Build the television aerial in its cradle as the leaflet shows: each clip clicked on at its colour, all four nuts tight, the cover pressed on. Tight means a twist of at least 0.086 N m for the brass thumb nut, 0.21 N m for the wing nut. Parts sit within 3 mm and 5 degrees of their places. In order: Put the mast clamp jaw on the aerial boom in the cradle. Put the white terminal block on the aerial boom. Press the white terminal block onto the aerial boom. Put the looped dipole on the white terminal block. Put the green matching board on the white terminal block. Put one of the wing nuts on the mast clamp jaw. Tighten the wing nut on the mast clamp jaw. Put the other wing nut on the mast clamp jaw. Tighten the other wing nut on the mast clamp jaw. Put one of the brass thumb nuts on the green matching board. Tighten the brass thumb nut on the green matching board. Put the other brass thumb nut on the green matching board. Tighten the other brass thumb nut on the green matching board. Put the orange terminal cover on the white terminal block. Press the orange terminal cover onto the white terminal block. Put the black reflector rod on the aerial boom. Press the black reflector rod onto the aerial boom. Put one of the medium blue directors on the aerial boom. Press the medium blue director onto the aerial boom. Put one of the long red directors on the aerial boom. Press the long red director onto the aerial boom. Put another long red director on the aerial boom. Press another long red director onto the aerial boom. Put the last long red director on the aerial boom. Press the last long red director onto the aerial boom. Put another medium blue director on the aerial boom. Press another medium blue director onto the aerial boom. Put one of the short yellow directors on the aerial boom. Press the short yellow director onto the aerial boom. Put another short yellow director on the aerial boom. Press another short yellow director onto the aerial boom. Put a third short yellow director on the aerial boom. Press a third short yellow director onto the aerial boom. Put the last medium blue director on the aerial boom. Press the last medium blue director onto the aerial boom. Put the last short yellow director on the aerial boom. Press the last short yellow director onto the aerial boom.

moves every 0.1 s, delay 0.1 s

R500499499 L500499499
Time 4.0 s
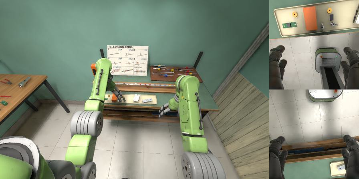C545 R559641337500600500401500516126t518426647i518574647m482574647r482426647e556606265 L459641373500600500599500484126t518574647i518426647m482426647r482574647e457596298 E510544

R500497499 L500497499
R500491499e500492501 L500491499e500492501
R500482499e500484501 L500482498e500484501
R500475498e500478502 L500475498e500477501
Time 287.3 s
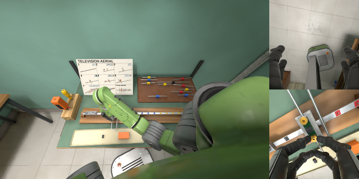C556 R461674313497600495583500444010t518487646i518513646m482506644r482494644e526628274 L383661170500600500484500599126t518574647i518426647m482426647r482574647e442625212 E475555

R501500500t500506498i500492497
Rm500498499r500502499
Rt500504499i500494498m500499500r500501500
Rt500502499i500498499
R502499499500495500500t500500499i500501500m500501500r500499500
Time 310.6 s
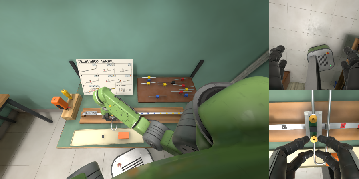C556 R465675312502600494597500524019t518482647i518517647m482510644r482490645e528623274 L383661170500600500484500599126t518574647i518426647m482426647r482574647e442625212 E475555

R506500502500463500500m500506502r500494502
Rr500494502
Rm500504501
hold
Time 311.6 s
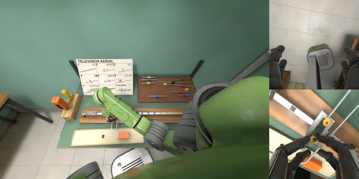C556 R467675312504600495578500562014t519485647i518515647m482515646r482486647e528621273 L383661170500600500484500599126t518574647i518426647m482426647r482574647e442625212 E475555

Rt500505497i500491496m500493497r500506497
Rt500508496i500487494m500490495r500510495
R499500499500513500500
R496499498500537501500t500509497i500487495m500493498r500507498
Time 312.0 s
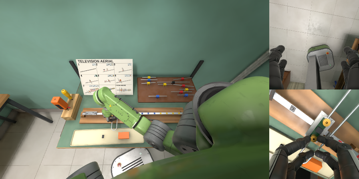C556 R467675312504600495582499557011t519486646i518513646m482507643r482494643e528622273 L383661170500600500484500599126t518574647i518426647m482426647r482574647e442625212 E475555

R494499498500554501500m500495499
R493499498500559500500r500505498
R493500500500560500500
R493500502500561501500
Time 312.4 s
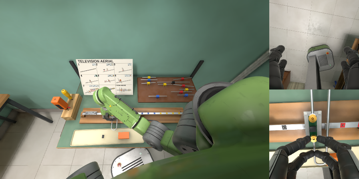C556 R463675312499600494598500479010t519486646i518513646m482507644r482494644e527627274 L383661170500600500484500599126t518574647i518426647m482426647r482574647e442625212 E475555

R495499503500547501500i500489496m500496498r500504498
R499499501500523500500
R501499500500507500500
Rt500508497i500490496m500497499r500503499
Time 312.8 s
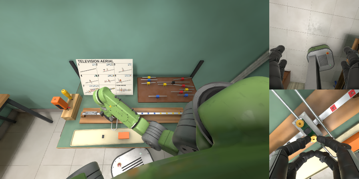C556 R461675312496600495580500439011t518486646i518513646m482507644r482494644e527630274 L383661170500600500484500599126t518574647i518426647m482426647r482574647e442625212 E475555

Rt500507497
R502500500500499500500t500504498i500495498m500499499r500501499
Rt501500500i500499500m500499500r500501500
R503499499500486500500t500499500i500501500m500501500r500499500
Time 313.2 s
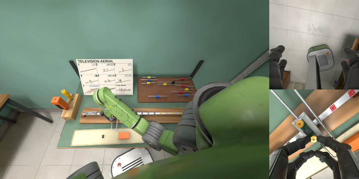C556 R462675313496600495580500440012t518486646i518513646m482507644r482493644e527630274 L383661170500600500484500599126t518574647i518426647m482426647r482574647e442625212 E475555

R506499497500463500500t500498500i500502500m500502500r500498500
R508500497500447500500t500498500i500502500m500502500r500498500
R510500499500441500500t500498500i500502500m500503500r500497500
R510500501500439500500i500502500m500504501r500495501
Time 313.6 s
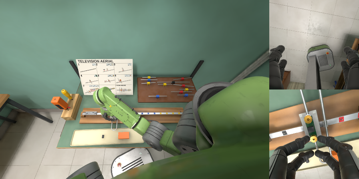C556 R464675312499600494600500491016t519483647i518516647m482509644r482492644e527627274 L383661170500600500484500599126t518574647i518426647m482426647r482574647e442625212 E475555

R509500502500439500500i500502500m500506502r500493502
R507499502500453500500m500506502r500493502
R504499501500477500500m500505502
Rm500504501r500497501
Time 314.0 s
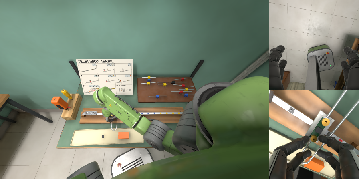C556 R467675313504600495578500562019t519482647i518518647m482516646r482484646e528622274 L383661170500600500484500599126t518574647i518426647m482426647r482574647e442625212 E475555

R501500500500499500500r500498501
Rt500499500
Rr500499500
Rt500505500i500495500m500495500r500505500
Rt500505500
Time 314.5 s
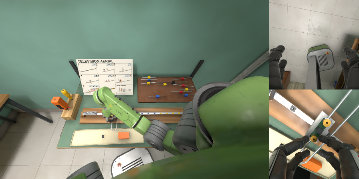C556 R467675313504600495578500563020t519482647i518518647m482518647r482482647e528622274 L383661170500600500484500599126t518574647i518426647m482426647r482574647e442625212 E475555

Rt500505500
Rt500503499i500494498m500495498r500505498
R501500500500501500500t500506497i500490496m500491496r500509496
Rt500508497i500488495m500490496r500510496
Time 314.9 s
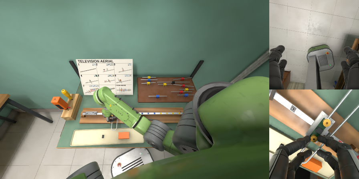C556 R467675313504600495578500563012t519486647i518514647m482512646r482489646e528622274 L383661170500600500484500599126t518574647i518426647m482426647r482574647e442625212 E475555

R500499499500513500500t500507497m500494497r500507497e501498500 Le500501500
R497499497500537500500t500508497i500488495m500495498r500506498
R494499497500554500500i500489496r500505499
R493499499500559500500m500496499r500504499
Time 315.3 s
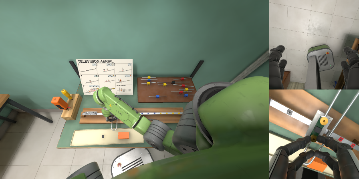C556 R466675312503600494595500532010t519487646i518513646m482507643r482494644e528624274 L383661170500600500484500599126t518574647i518426647m482426647r482574647e442626212 E475555

R493499500500560501500
R493500502501561501500t500507497i500490496m500497499r500503498
R495500502500548500500t500506498i500492497m500498499r500502499
R498499501500524500500r500501499
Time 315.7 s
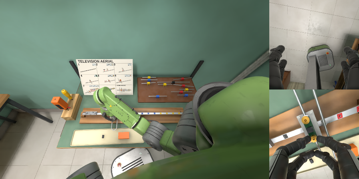C556 R462675312497600495586500449010t519487646i518513646m482507644r482494644e527629274 L383661170500600500484500599126t518574647i518426647m482426647r482574647e442626212 E475555

Rm500499500
Rt500506498i500493498r500501500
Rt500505498r500501500
Rm500499500
Rt500504499i500495498r500500499
Rt500501500i500498500m500500499r500500499
R502499500500495500500t500499500i500501500m500501500r500499500
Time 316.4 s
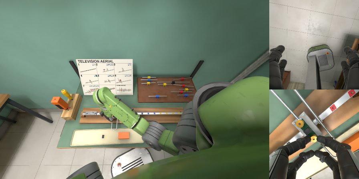C556 R461675312496600495580500440011t519486647i518513647m482507645r482493644e527629274 L383661170500600500484500599126t518574647i518426647m482426647r482574647e442626212 E475555

R505500498500475500500t500499500i500501500m500502500
R508500497500454500500t500498499i500502499m500502500r500498500
R510500498500443500500t500497499i500502499m500503500r500497500
R510500499500440500500t500496500i500504500m500504501r500496501
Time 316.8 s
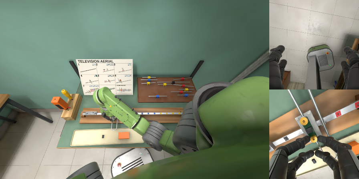C556 R463675312499600494598500481015t519484647i518515647m482509644r482492644e527626274 L383661170500600500484500599126t518574647i518426647m482426647r482574647e442626212 E475555

R509500501500440500500i500503500m500503500r500497500
R508499502500443500500t500499500m500505501r500495501
R506499502500464500500m500505501r500494501
R503500501500486500500t500501500m500505502r500495502
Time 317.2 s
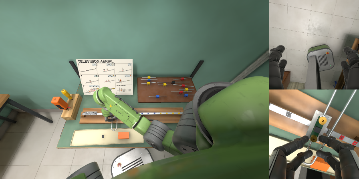C556 R467675312504600495581500559021t518481647i518518646m482514645r482487645e528621273 L383661170500600500484500599126t518574647i518426647m482426647r482574647e442626212 E475555

Rr500496501
Rm500502501r500498501
Rt500502500i500498500m500498500r500502500
Rt500505500i500495500m500495500r500504500
Rt500505500
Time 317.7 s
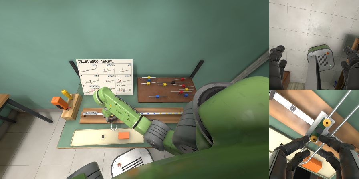C556 R467675313504600495578500563019t518483647i518518646m482517646r482484646e528621273 L383661170500600500484500599126t518574647i518426647m482426647r482574647e442626212 E475555

Rt500501500i500499500m500499500r500501500
Rt500504498i500495498m500495498r500505498
Rt500507497i500490496m500491496r500509496
R501500500500505500500t500509496i500487495m500488495r500512495
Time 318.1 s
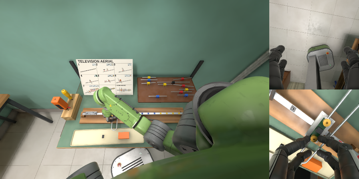C556 R467675313504600495578500563013t518486646i518515646m482512646r482488645e528621273 L383661170500600500484500599126t518574647i518426647m482426647r482574647e442626212 E475555

R498499499500525500500r500508497
R495499497500547500500t500509497r500506499
R493500498500558500500i500488495r500505498
R493500499500560500500r500506498
